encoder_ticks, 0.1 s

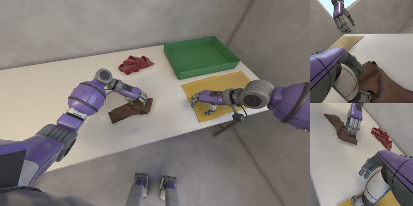R joints 87 70 -97 118 72 -33 -4, 398 -188 101, 0 0 -100, 57 82 0, 51, tips 15 14 124, 21 80 125, 4 80 125, -12 80 121. L joints 41 27 -20 81 79 -83 -78, 442 129 35, 0 -20 -98, 2 98 -20, 49, tips 15 -15 124, 21 -79 125, 4 -78 126, -13 -79 122. Torso joints 487. Base. Head 5 58. Camera 125 6 564, 53 5 -85, 9 -100 0
3034,2846,945,3395,2869,1673,1999,51,15,14,124,21,80,125,4,80,125,-12,80,121,2510,2355,1816,2975,2950,1098,1158,49,15,-15,124,21,-79,125,4,-78,126,-13,-79,122,487,0,0,2048,2106,2708

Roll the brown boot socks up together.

3034,2846,945,3395,2868,1673,1999,51,15,14,124,21,80,125,4,79,125,-12,79,121,2511,2356,1814,2980,2946,1097,1165,49,15,-15,124,21,-79,125,5,-78,125,-13,-79,122,487,0,0,2048,2106,2707
